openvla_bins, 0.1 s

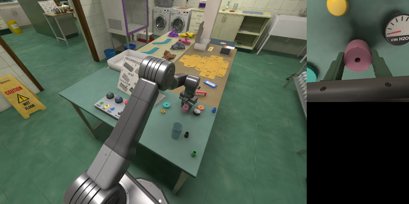R 231 41 878, 0 70 71, 70 51 -50, 46. Base. Head -52 45. Camera 696, 0 -70 -71

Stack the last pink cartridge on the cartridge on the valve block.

117 121 120 128 127 127 94 128 128 128 128 128
